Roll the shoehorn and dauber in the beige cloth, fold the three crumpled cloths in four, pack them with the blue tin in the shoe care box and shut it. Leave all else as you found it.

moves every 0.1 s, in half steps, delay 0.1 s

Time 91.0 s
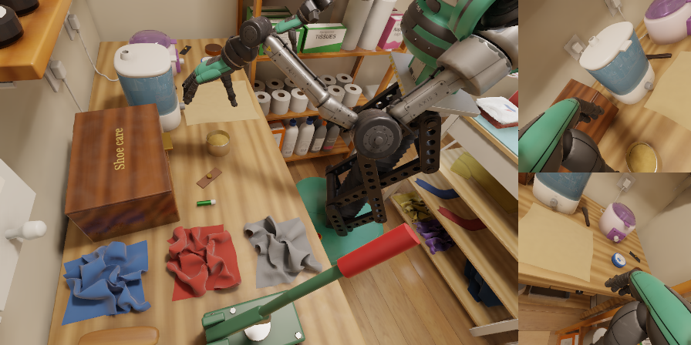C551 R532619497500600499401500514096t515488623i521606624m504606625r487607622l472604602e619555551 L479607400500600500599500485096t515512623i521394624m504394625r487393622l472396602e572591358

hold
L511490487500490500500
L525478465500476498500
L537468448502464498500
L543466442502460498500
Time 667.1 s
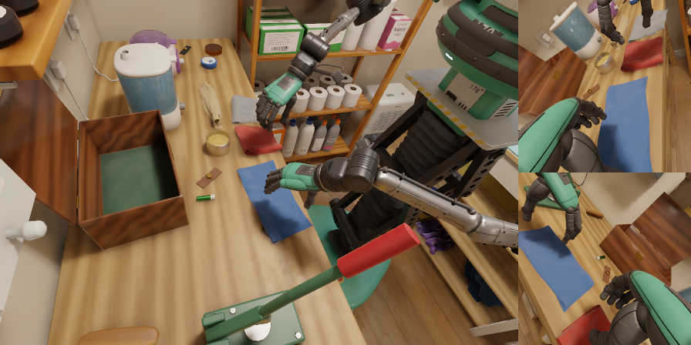C551 R524622399492599493428489431046t514517624i521577625m504577625r487577622l472579609e592569490 L532633346497600500578503437080t515501625i521406626m504406625r487405622l472404607e627586294

L478522522500534498500
L478528526498532498500
L478528526498532498500
L478528526500534500500
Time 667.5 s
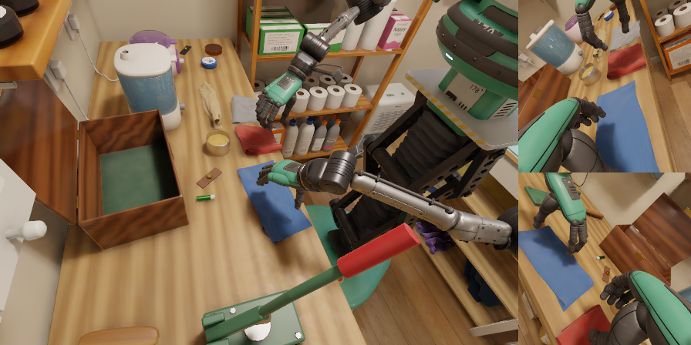C551 R524622399492599493428489431046t514517624i521577625m504577625r487577622l472579609e592569490 L528637350498600500562501421090t515506625i521401626m504401625r487400622l472402606e618584298

L478528524500532500500
L484536518498520498500
L491542513
L499540506
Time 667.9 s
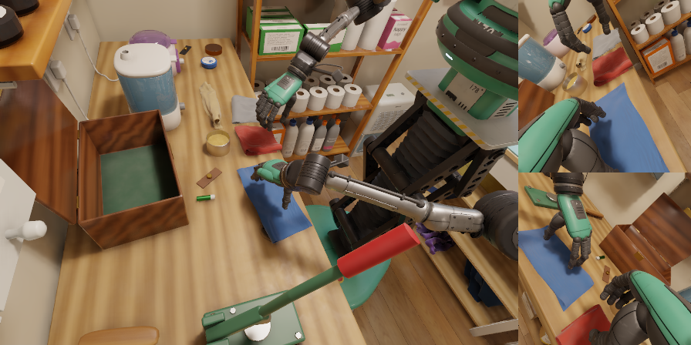C551 R524622399492599493428489431046t514517624i521577625m504577625r487577622l472579609e592569490 L524644355499600499546500411090t515506625i521401626m504401625r487400622l472402606e610583303

L500530502500500500500
L500518498
L500506500
hold
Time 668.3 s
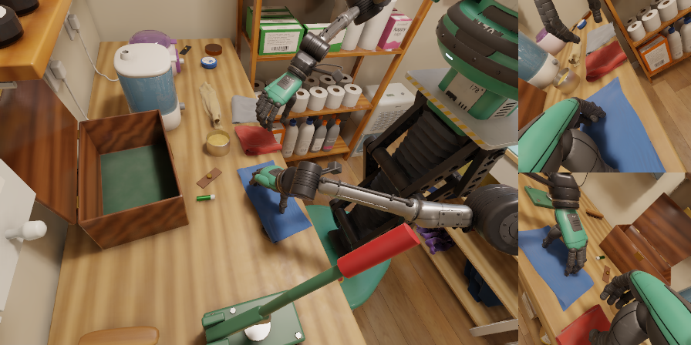C551 R524622399492599493428489431046t514517624i521577625m504577625r487577622l472579609e592569490 L524649355499600499546500411090t515506625i521401626m504401625r487400622l472402606e610584305

hold
L503502490500496498500
L506500479500492498500
L507500471500486500500
L505502465498480500500
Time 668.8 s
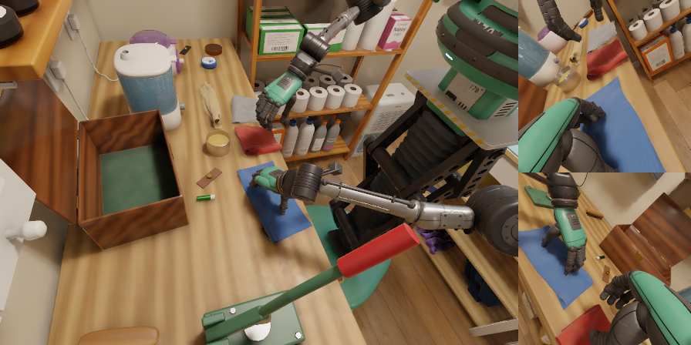C551 R524622399492599493428489431046t514517624i521577625m504577625r487577622l472579609e592569490 L525649353500600499549500413090t515506625i521401626m504400625r487400622l472402606e612584303

L503500464500474500500
L500500462500468500500
L499500468500464500500
L495500470498460500500
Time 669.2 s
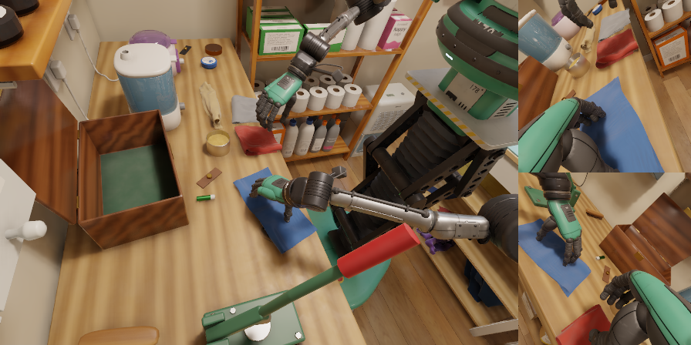C551 R524622399492599493428489431046t514517624i521577625m504577625r487577622l472579609e592569490 L525649346499600499565500424090t515506625i521401626m504400625r487400622l472402606e618585300

L494500476498460500500m501501500
L492502481500460500500
L493500487500460500500m500502500
L493500491500460500500
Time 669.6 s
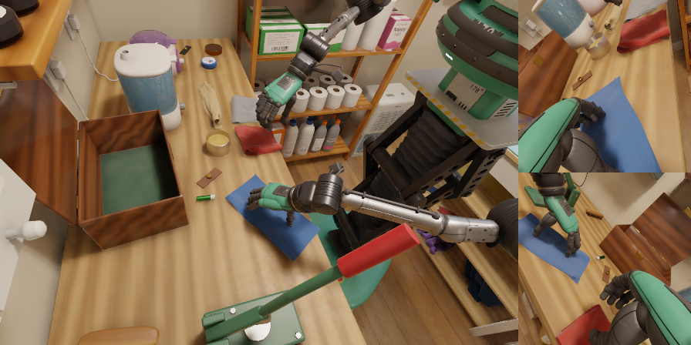C551 R524622399492599493428489431046t514517624i521577625m504577625r487577622l472579609e592569490 L524649341500600499583500445090t515506625i521401626m505400625r487400622l472402606e622588301

L495500494500460500500
L496500496500460500500
L498500500498460500500
L500500500498460500500m499500501
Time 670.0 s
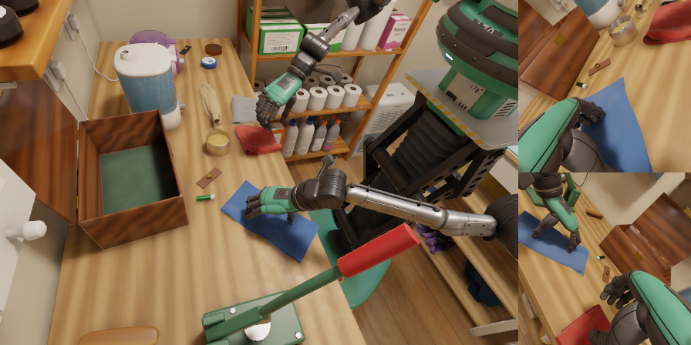C551 R524622399492599493428489431046t514517624i521577625m504577625r487577622l472579609e592569490 L523649340500600500595500470089t515506625i521401626m504402625r487400622l472402606e625591306

L502500502500460500500
L504502502500460500500m500499500
L506502501500460498500e507510529
L508502501498460498500e502504516
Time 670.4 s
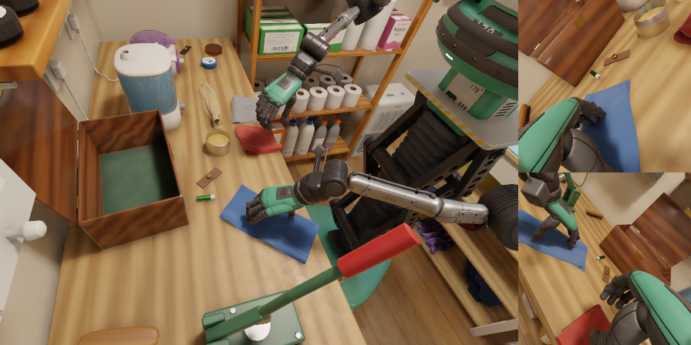C551 R524622399492599493428489431046t514517624i521577625m504577625r487577622l472579609e592569490 L523649340500600500600500497090t515506625i521401626m504400625r487400622l472402606e628594313

L508502503500460500500e499502508
L508502503500460500500e497500508
L508502503500464500500m499501500e492500505
L508500501500468498500i500500499e490498501
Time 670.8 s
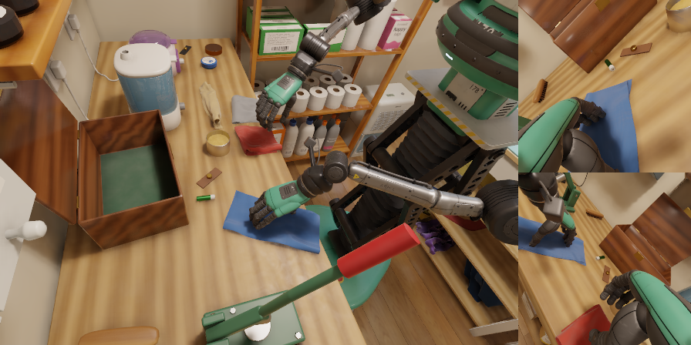C551 R524622399492599493428489431046t514517624i521577625m504577625r487577622l472579609e592569490 L525649341500600500597500525090t514506625i521401626m504400625r487400622l472402606e628594315

L506500501500474498500e490498501
L504500502500478500500t501500500
L502500502500486500500e494498503
hold
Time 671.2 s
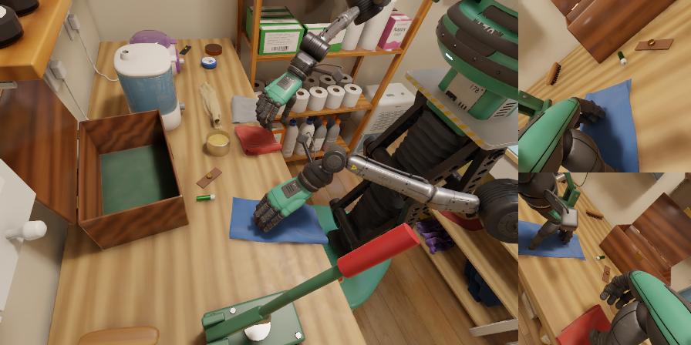C551 R524622399492599493428489431046t514517624i521577625m504577625r487577622l472579609e592569490 L526649341500600500591500541090t514506625i521401625m504400625r487400622l472402605e626594316

Li500500501
Lm500501501
hold
hold
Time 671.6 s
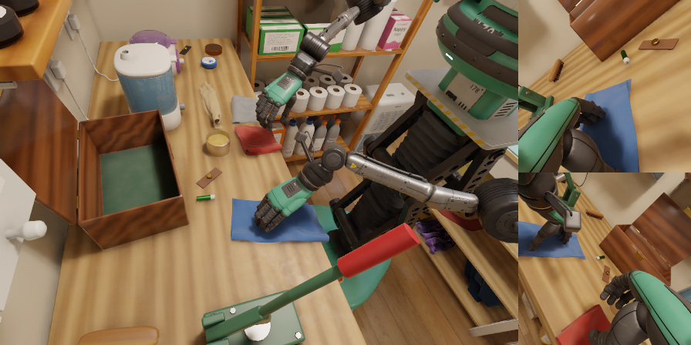C551 R524622399492599493428489431046t514517624i521577625m504577625r487577622l472579609e592569490 L526649341501600500591499542090t515506625i521401626m504401626r487400622l472402605e626593315

Lm501501500
hold
R504500496t501495500i500505500m500505500r500505500l500505500
R507500489498496500500 L502502500498500502500
R511500485498494498500 L502502500498496502500
R510498483496494498500t500498500r500502500 L502502498500486502500e491498495
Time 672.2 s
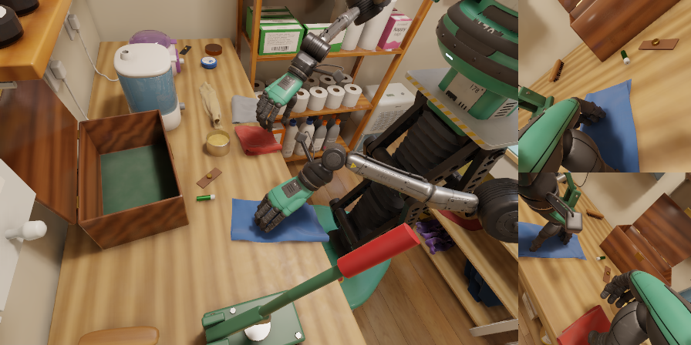C551 R525622398492599492429489430054t515513624i521582625m504582625r487582622l472584610e592570490 L526649341500600499591501542090t515506625i521401626m504401626r487400622l472402605e626594315

R510498483496494500500l500501500 L502502496500478500500
R508500483496494500500 L501502494500476500500
R508500483498494500500 L502502496500474500500m499500500
R510500483498494500500 L502502496500474500500e490500517
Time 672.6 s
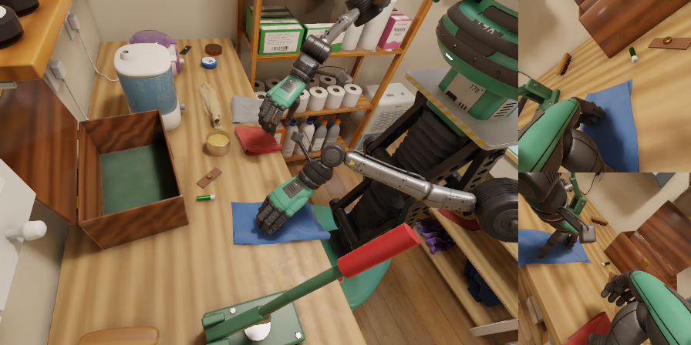C551 R527622395493599489432487428056t515511624i521582625m504582625r487583622l472585610e592571489 L527649340500600499584501554090t514506624i521401626m505401626r487400622l472402605e625594317

R510500483498492500500 L502502496500480500500t501499500m499499499
R510500481498492500500 L500502498500488500500
R507498485
R503500492498498500500
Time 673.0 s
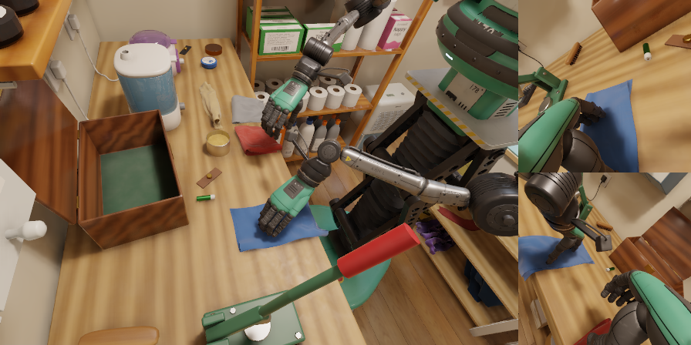C551 R529622391493599488436486425056t515511624i521582625m504582625r487583622l472585610e591572488 L527649340500600499577500564091t514506624i521401626m504401625r487400622l472402605e623594319

R502500498 Lt502498500
Lm500500501
Lt502498501
L500500498i500500499
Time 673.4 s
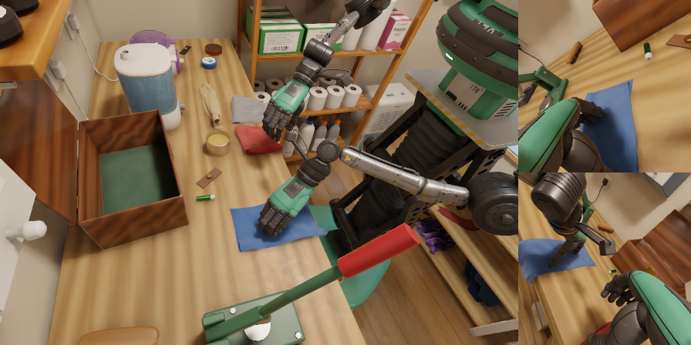C551 R530622391493599487436486424056t515511624i521582625m504582625r487583622l472585610e591572488 L527649340500600499577501564090t515506624i521401626m504400625r487400622l472402605e623594319

hold
hold
R502502498500504498500 L500496500i500499500
R507504493500506498500t500499500i500501500m500501500r500501500l500501500 L500486500500502502500t500498500i500503501m500501500r500501500l500501501e499496486
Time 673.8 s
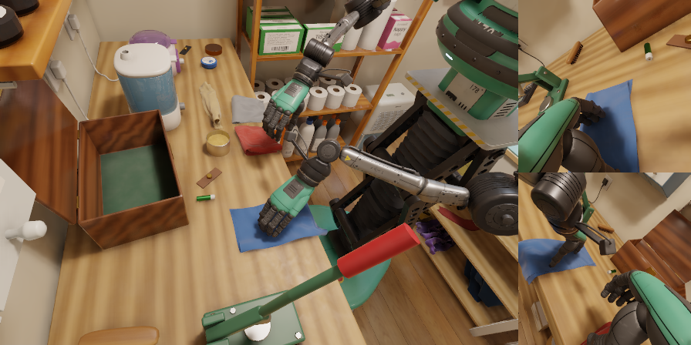C551 R529622390493599487436486424056t515511624i521582625m504582625r487583622l472585610e591572487 L527649340500600499577500564090t516506625i521401625m504401626r487400622l472402605e623594319

R512508483498508500500 L508464495498510504500t500497501i500504501r500506500l500503502e511496467
R515508472496510500500i500501500m500502500r500501500 L517440488495520509500t499488502i500509501m500503500r500507500l500504502
R518512462492512501500t500497500i500502500m500503500r500502500l500502500 L529446483495530511500t499501500i500500499m500501500r500501500l500501500
R518512456492510501500i500502500m500502500r500502500 L534464479499534512500t499498499i500503500m500506500r500503500l500502501
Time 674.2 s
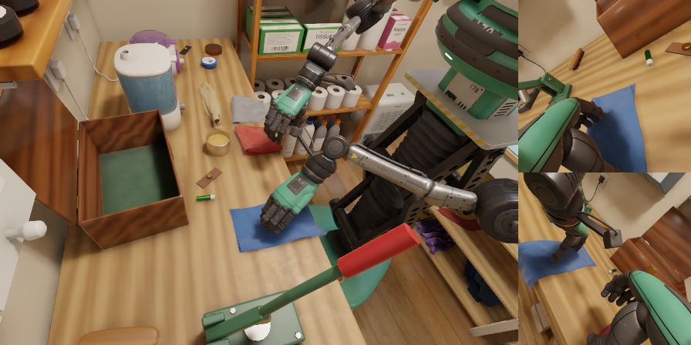C551 R532624387493599486431485429058t515511624i521583625m504584625r487584622l472586609e595577483 L529641338496600497582505557079t515499626i521407626m504402626r487406622l472406607e628593310

R518516454492510501500t500498500 L538480476501536512500t500497498i500503500m500510500r500505500l500504502
R518516452492512501500 L536482476501536512500t500493499i500505500m500505500r500505500
R518516454490512501500 L536482476501536512500t500499500m500505500r500504500
R518516454490512503500 L536482476501536512500t500501500i500499500m500501500
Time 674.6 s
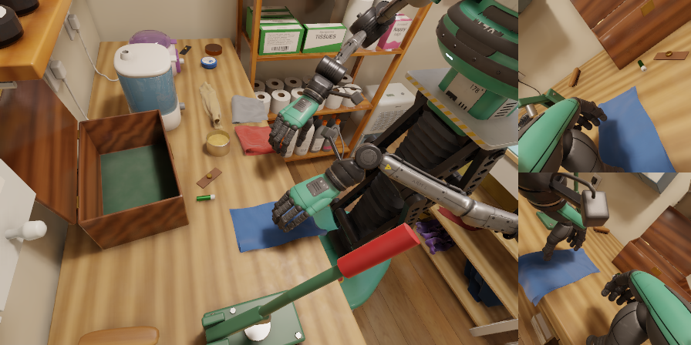C551 R535627377492598480426481436062t515508624i521585625m504585625r487585622l472588609e601585475 L536637334487599500593512535070t515495625i521410626m504410626r488410622l472410609e640589296

R518516454492510503500 L538482476501536512500t500490500i500504500m500504499
R518516452492510501500t500499500i500501500m500501500r500501500l501501500 L538484478501536512500t500502500i500501500m500501500r500501500l500501500
R523520450488510503500 L543494484506530516500t500498500i500503500m500502500r500502500
R529524447484510506500i500501500 L547510491514524519500t500497500i500502500m500503500
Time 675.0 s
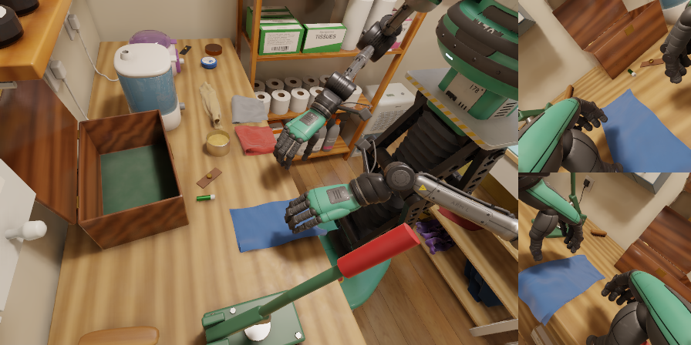C551 R538630368489596475422476442062t515508624i521585625m504585625r487586622l472589609e608591466 L543633330479598504597521511066t515493625i521413626m504413625r488412622l473411609e651580283

R535526444485510507500i500501500 L554518497518518520500t500503499i500501500m500501500r500501500e564462472
R535526444485510507500 L554520499518518520500t500502500
R526518459488506505500 L538514500513512515500t500501500
Lt500498500
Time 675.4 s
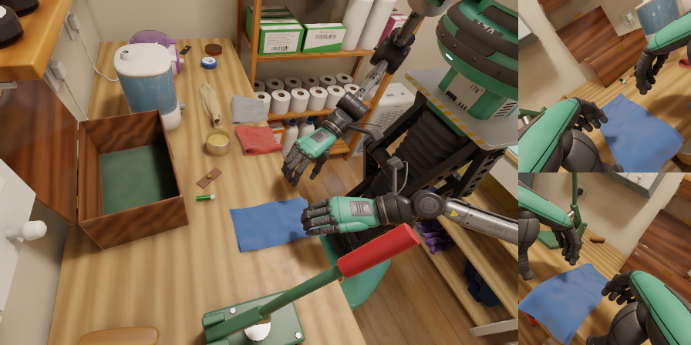C551 R545636356483592466419467451063t515508624i521586625m504586625r487586622l473589609e620595455 L553636329467593519594533502066t515495625i521414626m504414625r488413622l472411609e663574279

R500500498
L496500502
hold
hold
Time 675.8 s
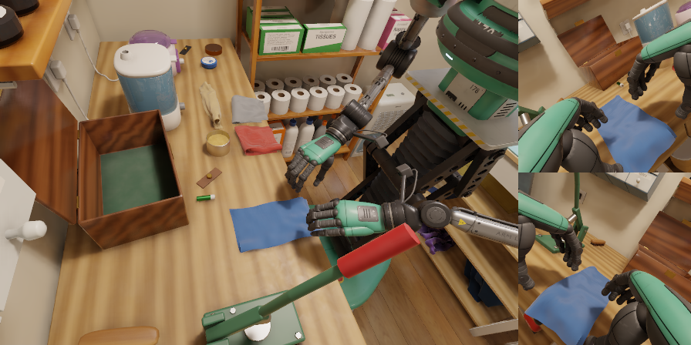C551 R545636356482592465419466452063t515508624i521586625m504586625r487586622l473589609e620595455 L554637330466592520594534502064t515492625i521414626m504414625r488413622l472411609e663574280

hold
L502498500
hold
hold
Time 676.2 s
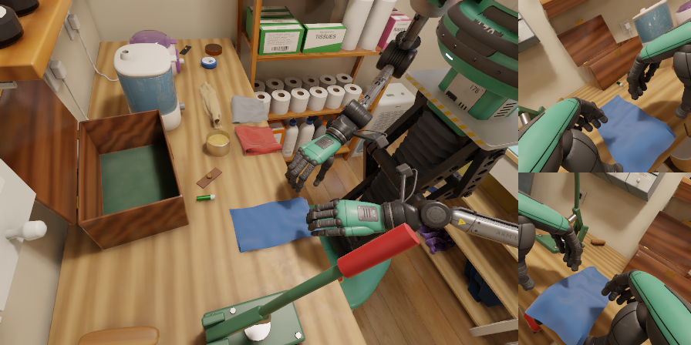C551 R545636355482592465419466452063t515508624i521586625m504586625r487586622l473589609e620595455 L554637330466592520594534502063t515492625i521414626m504414625r488413622l472411609e663574280

hold
R512514499495500509500 L511512505499502508500
R526526498491500515500 L523526510500502518500
R536536497488500519500 L535536513500500522500
R534532497488500519500 L535536511500500522500
